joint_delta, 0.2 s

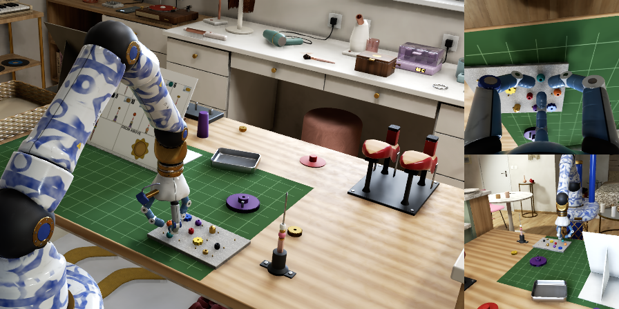R joints 7 42 1 101 -2 37 -45, 537 -53 38, 1 -1 -100, 76 65 0, 24, tips 0 -20 132, 17 10 132, -17 10 132. Torso joints 541. Camera -620 -546 815, 87 26 -42, 32 -95 7

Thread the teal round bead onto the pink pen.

R501503500500500497499501t500500500i500500500m500500499
